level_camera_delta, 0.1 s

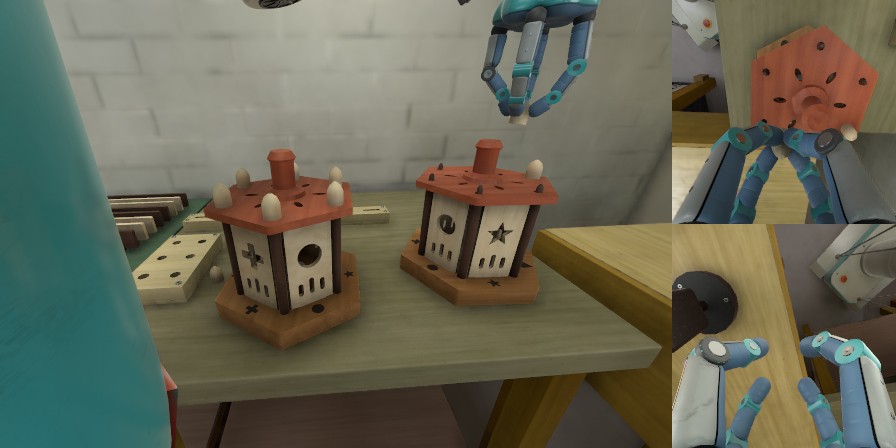R 429 16 -116, 0 100 -1, -58 1 82, 39, tips 0 -26 123, 26 0 123, 0 26 123, -26 0 123. L 209 7 331, 1 100 1, -78 0 62, 11, tips 0 8 123, 10 0 122, 0 -16 123, -13 0 123. Base. Head 52 24. Camera 251, -1 42 91, 100 2 0

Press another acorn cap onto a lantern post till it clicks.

R500500500500500500499t500500500i499500500m500500500r500500500 L531523480500500500489t499477483i470498476m498536472r534498473 B500500500
